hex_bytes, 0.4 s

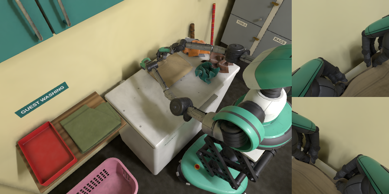R 64 1012 1022, -28 95 -12, -79 -16 59, 0, tips 14 48 121, 23 55 126, 3 58 126, -12 57 120, -28 51 110. L -11 1011 953, 14 95 28, 52 17 -84, 0, tips 16 -49 121, 25 -56 126, 5 -56 126, -12 -54 120, -28 -51 109. Base. Camera 1906, -3 83 56, 100 4 0

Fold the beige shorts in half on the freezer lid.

7C98738596F67E180CFFF8008008008008008008008008008008008008008008007D979685C9188147F0FFF800800800800800800800800800800800800800800800800800800
